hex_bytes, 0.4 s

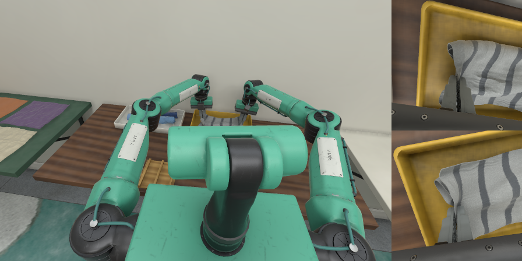R 267 637 888, -12 99 1, -98 -12 14, 4. L 62 634 916, 13 99 -1, 98 -13 -14, 3. Base. Camera 698, 2 62 78, 100 -4 0

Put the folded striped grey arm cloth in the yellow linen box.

8017FB84C81E7F97E3FFF7FE7FB84C8297F87FFF9D800800800
